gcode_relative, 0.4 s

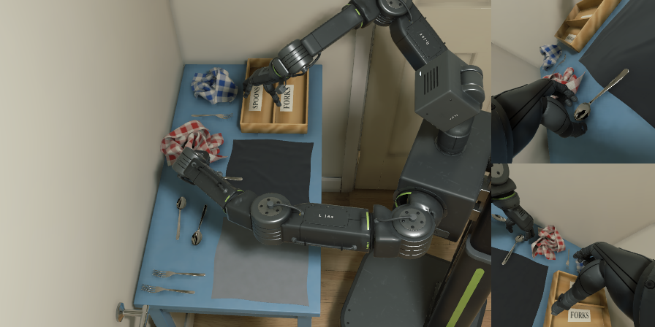R 565 -64 1003, 0 0 -100, 100 0 0, 81, tips 13 -10 103, 18 89 104, 3 90 105, -11 90 102, -24 88 86. L 685 120 816, 10 4 -99, -32 95 0, 41, tips 13 -13 104, 20 -67 105, 5 -66 105, -8 -34 55, -18 -33 49. Base. Camera 38 902 2154, 32 -51 -79, -89 -44 -8

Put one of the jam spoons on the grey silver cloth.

T2 G91 G1 X0.1 Y1.1 Z-14.0 A-0.2 B0.2 C0.1 S41.7
T2 M100 (thumb) 0.1 1.5 0.1
T2 M100 (middle) 0.0 -1.0 0.3
T2 M100 (ring) 0.3 0.2 1.1
